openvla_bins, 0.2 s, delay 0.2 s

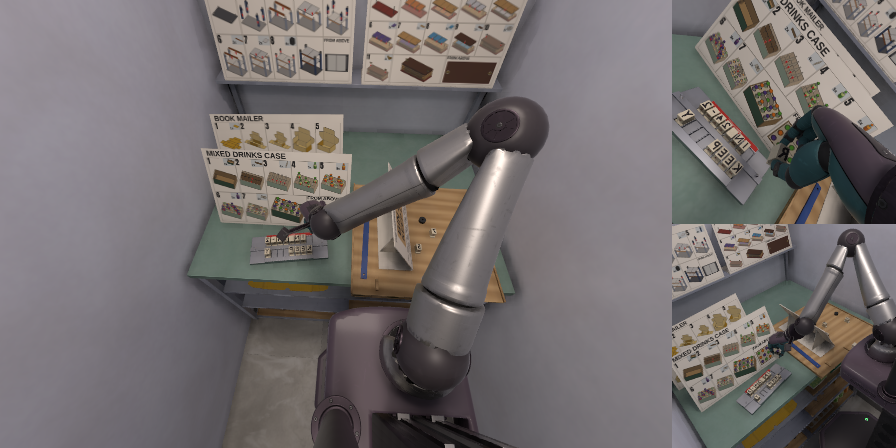R -82 5 777, -3 46 89, -37 -83 42, 9, tips 15 30 124, 15 63 124, 7 45 63, -10 42 56, -22 42 51. Base. Head 3 57. Camera 842, 0 -54 -84

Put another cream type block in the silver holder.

93 143 142 130 136 142 0 128 128 128 128 128 128 128 128 128 128 128 128 128 128 128 128 128 128 128 128
